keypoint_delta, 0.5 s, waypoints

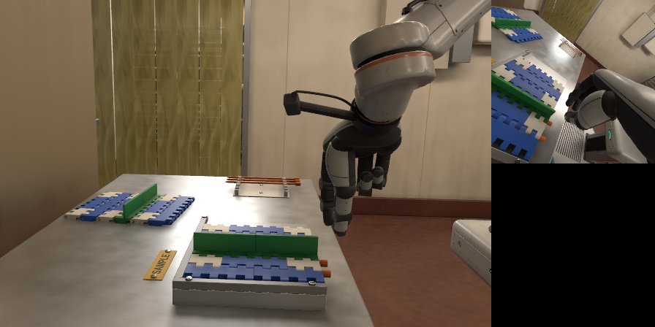R 154 223 700, 0 99 10, 4 -10 99, 11, tips 21 50 177, 34 83 178, 9 82 178, -14 57 94, -30 55 84. Base. Camera 315, 0 19 98, 100 -2 0

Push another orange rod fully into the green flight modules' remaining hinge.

R474478685501500519501497510t500500500i500500500m500500500r500500501l500501501 B500500500
